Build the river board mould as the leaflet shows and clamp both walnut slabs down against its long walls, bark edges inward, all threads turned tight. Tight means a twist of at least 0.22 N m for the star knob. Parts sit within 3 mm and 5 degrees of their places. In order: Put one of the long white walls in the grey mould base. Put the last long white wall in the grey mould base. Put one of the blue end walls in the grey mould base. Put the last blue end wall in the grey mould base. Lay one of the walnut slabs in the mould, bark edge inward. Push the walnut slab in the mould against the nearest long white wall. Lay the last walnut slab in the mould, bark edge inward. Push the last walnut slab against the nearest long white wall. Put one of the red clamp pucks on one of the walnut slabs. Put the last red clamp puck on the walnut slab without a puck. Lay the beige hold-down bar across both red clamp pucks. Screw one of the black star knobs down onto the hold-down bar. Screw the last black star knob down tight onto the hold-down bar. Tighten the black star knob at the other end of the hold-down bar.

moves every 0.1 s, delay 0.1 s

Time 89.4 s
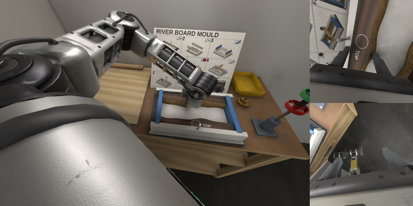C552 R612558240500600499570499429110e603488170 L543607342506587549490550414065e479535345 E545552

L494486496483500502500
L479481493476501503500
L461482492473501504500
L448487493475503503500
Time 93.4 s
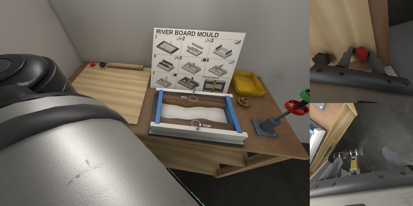C552 R612558240500600499570499429110e603488170 L380617338500600500440500420047e391529275 E545552

hold
hold
L500500500
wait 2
L500500500500500501460
L500500500500500501460
L500500500500500500460
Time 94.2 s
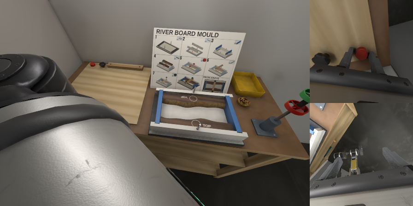C552 R612558240500600499570499429110e603488170 L380617338500600500440500420030e391529275 E545552

L500500500500500500490
L505499500500500500490
L514498499500500500490e500499495
L528495499500501500500e499496495
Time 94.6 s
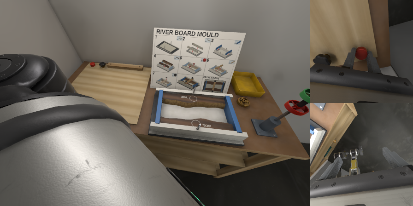C552 R612558240500600499570499429110e603488170 L381617338500600500440500420030e392528275 E545552

L545492498500503500500e500491496
L558490497500505500500e500489499
Re500497500 L563489497500508499500e500491505
L564489497499510499500e500494509
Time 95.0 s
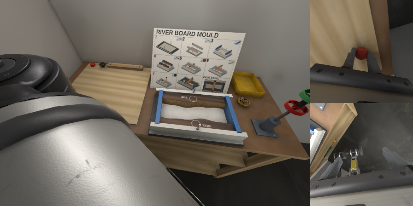C552 R612558240500600499570499429110e603488170 L402614337499600501435500424030e391526274 E545552

L565489496499512500500e501496516
L565489495500514500500e502499521
L565489494500514499500e504502527
L564489494500514499500e506503534
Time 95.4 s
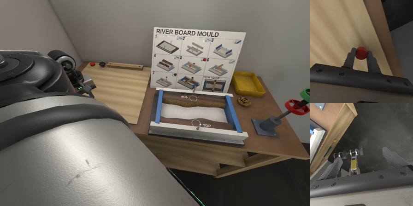C552 R612558240500600499570499429110e603488170 L433607335500600500421500439030e392523284 E545552

L564490493500514500500e509506541
L564489493500514500500e513506547
L564489492499514499500e521508553
L564489490499514499500e528508557
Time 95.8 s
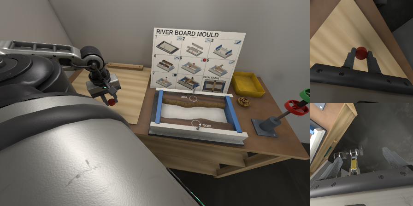C552 R612558240500600499570499429110e603488170 L461603332500600500410500457030e398526304 E545552

L564489489500514500500
L564488488500514500500
L563489486500514499500
L563489485500514499500
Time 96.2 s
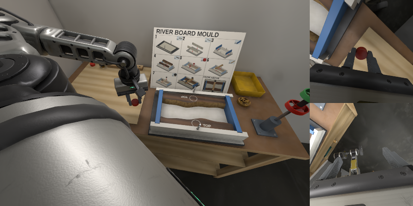C552 R612558240500600499570499429110e603488170 L489598327500600500403500477030e418528329 E545552

Re500499500 L562489483500514500500e569497543
L562489481500514500500
L562490480500514499500
L562492479499513499500
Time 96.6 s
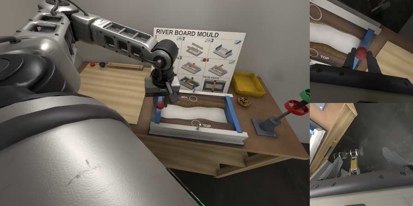C552 R612558240500600499570499429110e603488170 L512594320499600501400499495030e441528343 E545552

L562495478499511499500
L559504479500508499500e569499500
L552516482500506500500e561504494
L538523488500504500500e542511493
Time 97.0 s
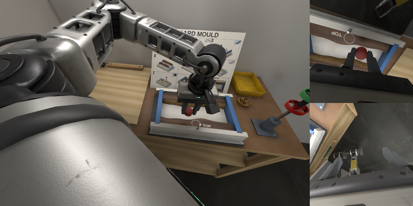C552 R612558240500600499570499429110e603488170 L538594312499600500400499510030e472527347 E545552

L520524494500502499500
L507518498
hold
L500502500
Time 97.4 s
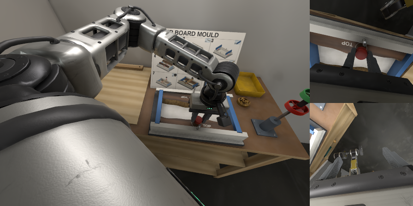C552 R612558240500600499570499429110e603488170 L546602309500600500401500512030e485532344 E545552

hold
hold
L500504500
L500508500
L500510500
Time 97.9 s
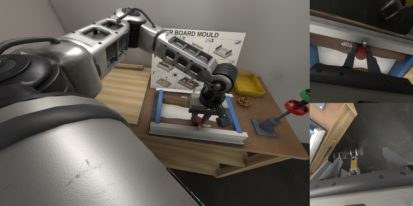C552 R612558240500600499570499429110e603488170 L546604309500600500401500512030e485532344 E545552

L500510500
L500508500
L500505500
hold
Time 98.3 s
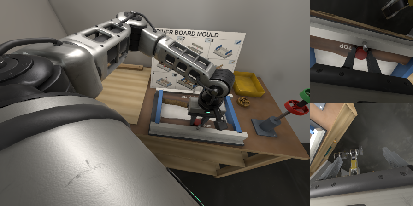C552 R612558240500600499570499429110e603488170 L546607309500600500401500512030e485535344 E545552

hold
L500501500500500500523
hold
hold
hold
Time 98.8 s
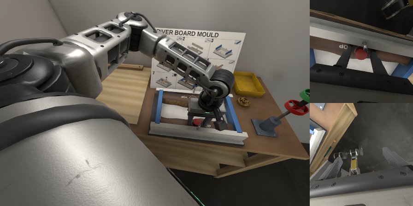C552 R612558240500600499570499429110e603488170 L546608309500600500401500512053e485535344 E545552

L500495500
L499487501
L493477503500496500500
L482469506500490500500
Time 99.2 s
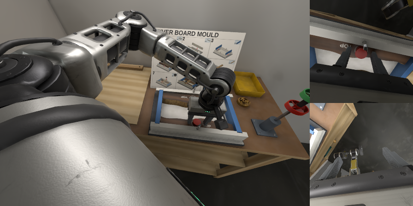C552 R612558240500600499570499429110e603488170 L546605309500600500401500512053e485533344 E545552

L470470510500478500500
L459478515500463500500
L455486516499453500500
L456492515499449500500
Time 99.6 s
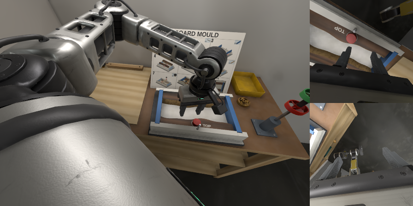C552 R612558240500600499570499429110e603488170 L534593313500600501402501479053e470528347 E545552

L459496514500447501500e452497496
L460498514500447501500e452497492
L459499515500447501500e450500487
L458500515500447501500e450501483
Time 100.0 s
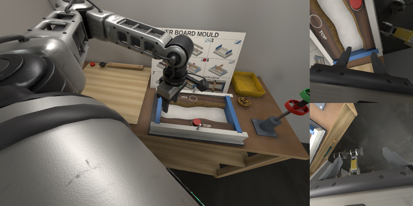C552 R612558240500600499570499429110e603488170 L515591319500600500445500417053e448527345 E545552

L459500514500447500500e451500479
L459500514500447500500
L459499514500447500500
L459499515500448501500
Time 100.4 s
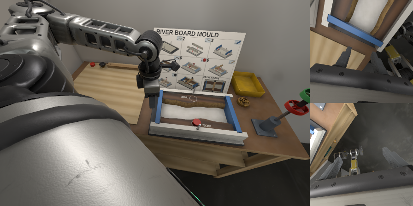C552 R612558240500600499570499429110e603488170 L495591326501600500531500405053e421528332 E545552

L459500515500448501500
L460500515500447501500
L459499514500447500500e469502461
L459499514500447500500e472503461
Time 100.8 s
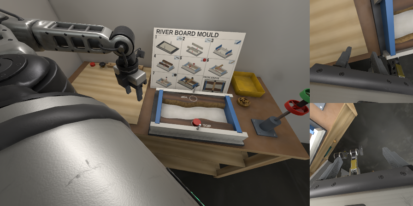C552 R612558240500600499570499429110e603488170 L480590332500600500584500446053e409527320 E545552

L458499515500448501500e477504462
L457499516500448501500e480502464
L454500516500453500500e485502465
L452500516500463500500e487500467
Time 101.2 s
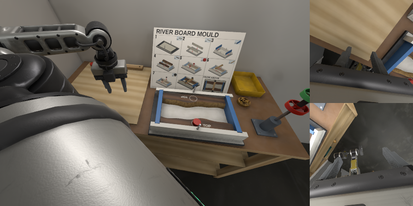C552 R612558240500600499570499429110e603488170 L459590339500600500595500531053e397529299 E545552

L457500514500476501500e491500474
L469499511500488501500e495502484
L483500507e498500493
L493500503
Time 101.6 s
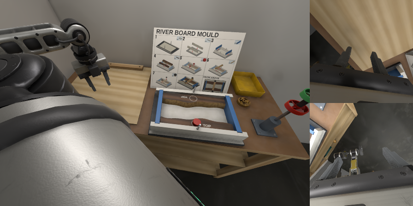C552 R612558240500600499570499429110e603488170 L443590345500600500581500559053e394529291 E545552

hold
hold
hold
B500500498
B500500491
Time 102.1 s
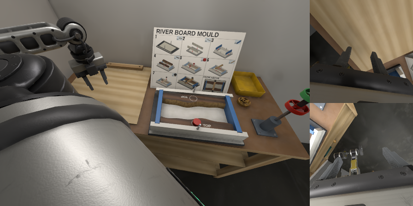C552 R612558240500600499570499429110e603488170 L442589345500600500581500559053e394529291 E545552

B500500481
L501500500 B500500470
R500500499 B500500461
L501500500 B500500452
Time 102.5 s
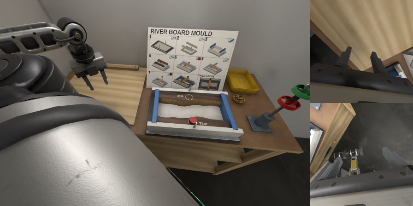C552 R612558240500600499570499429110e602488168 L442589345500600500581500558053e395529293 E545552

B500500444
B500500437
L501500500 B500500431
R500500499 B500500426
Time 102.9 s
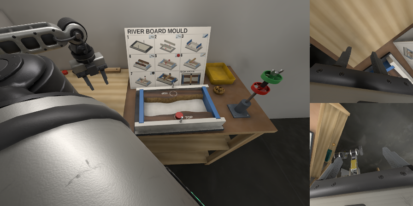C552 R612558239500600499570499429110e603488169 L442589345500600500581500558053e394529292 E545552

B500500423
L500500500 B500500421
B500500420
B500500420
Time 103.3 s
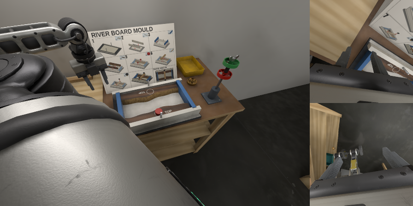C552 R612558239500600499570499429110e601488166 L442590345500600500581500558053e396528295 E545552

B500500422
B500500425
B500500429
B500500435
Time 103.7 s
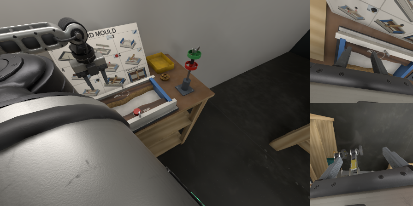C552 R612558239500600500570499429110e603488169 L442590345500600500581500558053e394528292 E545552

B500500442
L499500500 B500500450
R500500501 B500500458
B500500468
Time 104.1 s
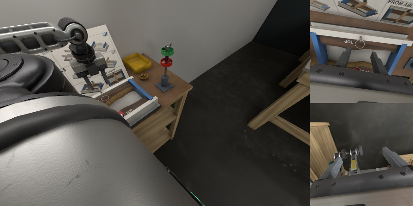C552 R612558239500600500570499429110e602488168 L442589345500600500581500558053e395528293 E545552

B500500477
L499500500 B500500488
R500500501 L499500499 B498500496
B490500500
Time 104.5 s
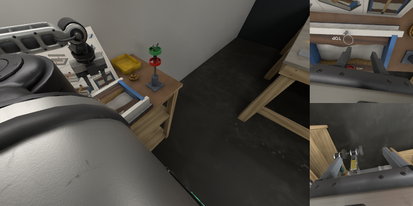C552 R612558239500600499570499429110e603488170 L442589345500600500581500558053e394528291 E545552

B478500500
B465500500
B454500500
B446500500
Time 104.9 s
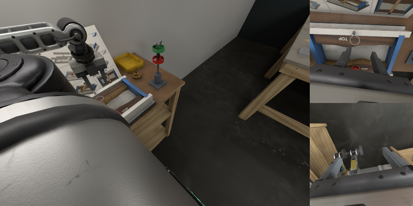C552 R612558240500600499570499429110e601487168 L442590345500600500581500558053e392528289 E545552

L499500500 B440500500
B436500500
B435500500
B437500500
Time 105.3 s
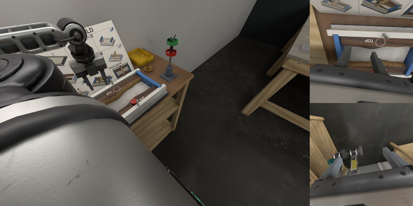C552 R612558240500600499570499429110e603487170 L442590345500600500581500558053e394528291 E545552

B442500500
B448500500
B457500500
B467500500
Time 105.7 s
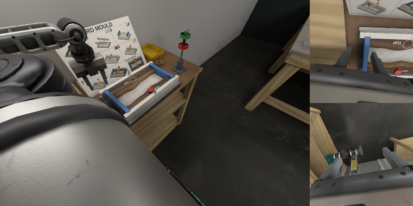C552 R612558240501600499570499429110e603488170 L442590345500600500581500558053e394528292 E545552

B479500500
B491500501
B499500508
B501500522
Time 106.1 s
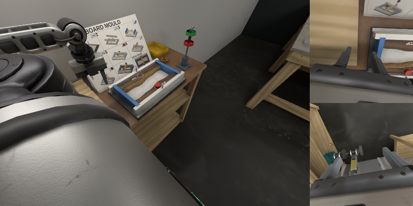C552 R612558240501600500570499429110e604488171 L442589345500600500581500558053e394528291 E545552

L500500500500499500500 B500500539
L498500499 B500500553
R499500501 B500500562
B499500567
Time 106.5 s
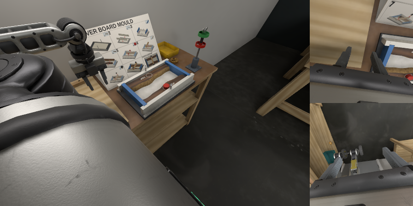C552 R612558240500600499570499429110e605487173 L442589345500600500581500559053e392528289 E545552

R500500501 L500500500 B499500567
B500500562
B500500552
B500500538
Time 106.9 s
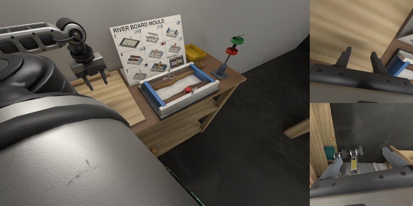C552 R612558240500600499570499429110e603487170 L442590345500600500581500559053e394528291 E545552

R500500499 B500500521
L501500500
R501500498 L502500501
hold
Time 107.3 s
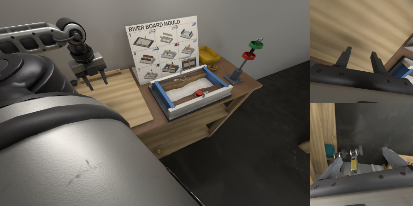C552 R612558240500600499570499429110e603487170 L442590345500600500581500559053e394528291 E545552

hold
hold
L491502503500499500500
L480505506500497500500
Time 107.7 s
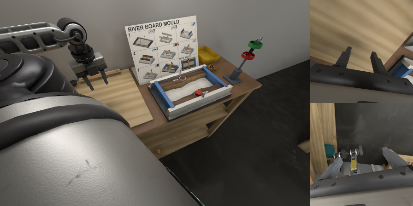C552 R612558240500600499570499429110e603488170 L442590345500600500581500559053e394528292 E545552

L464509510500488500500
L451512514500479500500e497504485
L442513517500470500500e498506489
L439514519500464500500e499505494
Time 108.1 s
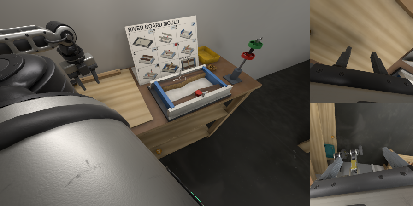C552 R612558240500600499570499429110e603488170 L425594350501600500565500576053e393530286 E545552

L438515519500461501500e500503500
L439515519501460501500e502506508
L439514518500461501500e503506513
L439514519500462500500e505506521
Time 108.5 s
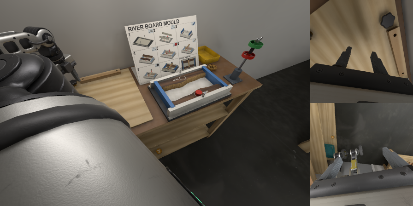C552 R612558240500600499570499429110e603488170 L398601358500600500513500599053e393532289 E545552

L440514518500466501500e508509524
L446513517501473501500
L460510514501484501500
L474506510
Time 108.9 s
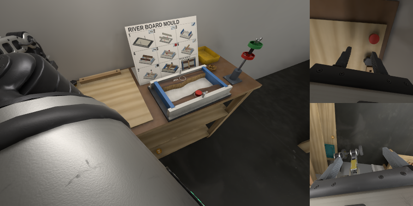C552 R612558240500600499570499429110e603488170 L373607365501600500468501595053e397535300 E545552

L488502506500499501500
L496501502
hold
hold
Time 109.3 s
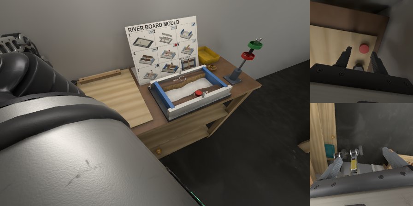C552 R612558240500600499570499429110e603488170 L369608367500600500466500594053e399536304 E545552

L501505501501500500500
L501511502
L501516501
L501519501
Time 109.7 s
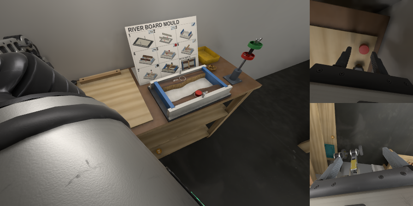C552 R612558240500600499570499429110e603488170 L369610367500600500466500594053e399537304 E545552

L501517500
L500511501
L500505500
hold
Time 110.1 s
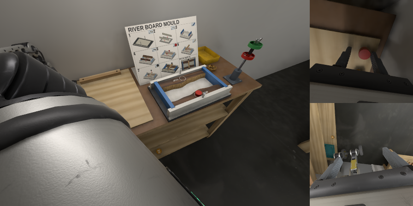C552 R612558240500600499570499429110e603488170 L369617367500600500466500594053e401539306 E545552

hold
hold
L500500500500500500460
L500500500500500500460
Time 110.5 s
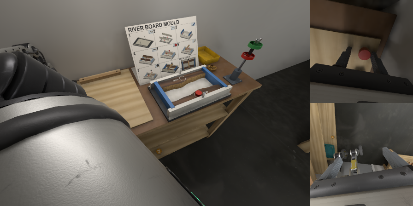C552 R612558240500600499570499429110e603488170 L369617367500600500466500594049e401540306 E545552

L500500500500500500467
hold
L500499500
L502491500
L507482499500501500500
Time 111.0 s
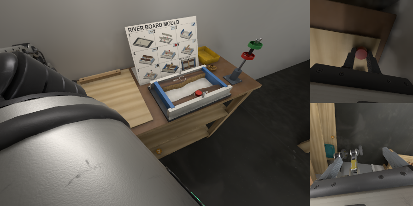C552 R612558240500600499570499429110e603488170 L369617367500600500466500594030e401539306 E545552

L522477495499505500500e489490478
L538477492499511500500
L551480489500520500500
L560486487500531499500
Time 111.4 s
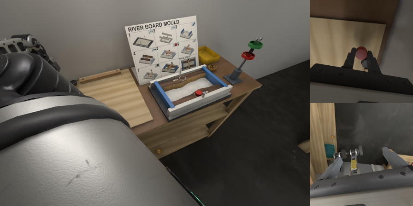C552 R612558240500600499570499429110e603488170 L381607365499600500477500597030e396535298 E545552

L563492487499542499500e495494484
L564495488499550499500e498499493
L563496489500555499500e500499500
L563497490500557499500e502495508
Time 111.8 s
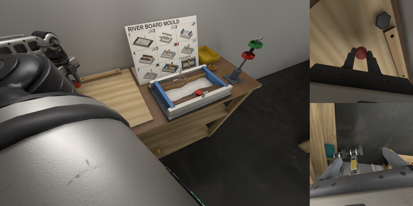C552 R612558240500600499570499429110e603488170 L411603359500600500550500587030e394531291 E545552

L563497492499557500500e504496515
L563497494499556500500e506497521
L562496496500556499500e510499527
L562496497500556499500e514499533
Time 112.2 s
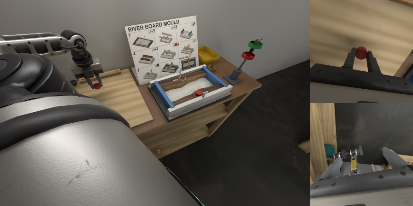C552 R612558240500600499570499429110e603488170 L438601356500600500598500519030e397529299 E545552

L562496500500556499500e518499537
L562497502499556500500e523499542
L561496505500555500500
L561496506500555499500
